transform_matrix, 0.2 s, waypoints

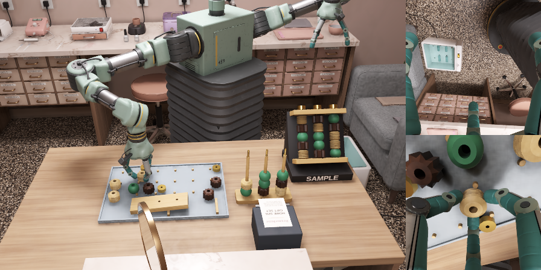R 261 -537 32, 0 0 -100, -100 7 0, 32, tips 0 -24 147, 21 12 147, -20 12 147. L 351 285 340, 0 0 -100, 0 -100 0, 142, tips 0 82 147, 71 -41 147, -71 -41 147. Base. Camera 1208 -1007 859, -66 52 -54, 62 78 -2
right matrix: -0.072 -0.997 -0.001 0.261 -0.997 0.072 0.002 -0.537 -0.002 0.001 -1.000 0.032; gripper: 0.032; thumb: 0.000 -0.024 0.147; index: 0.021 0.012 0.147; middle: -0.020 0.012 0.147
left matrix: 1.000 0.000 -0.002 0.351 0.000 -1.000 0.000 0.285 -0.002 0.000 -1.000 0.340; gripper: 0.142; thumb: 0.000 0.082 0.147; index: 0.071 -0.041 0.147; middle: -0.071 -0.041 0.147
base: 0.000 0.000 0.000

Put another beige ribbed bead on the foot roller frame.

right matrix: -0.072 -0.997 0.000 0.261 -0.997 0.072 0.002 -0.538 -0.002 0.001 -1.000 0.032; gripper: 0.014; thumb: 0.000 -0.009 0.139; index: 0.002 0.000 0.136; middle: 0.000 0.000 0.135
left matrix: 1.000 0.000 -0.001 0.351 0.000 -1.000 -0.001 0.285 -0.001 0.001 -1.000 0.340
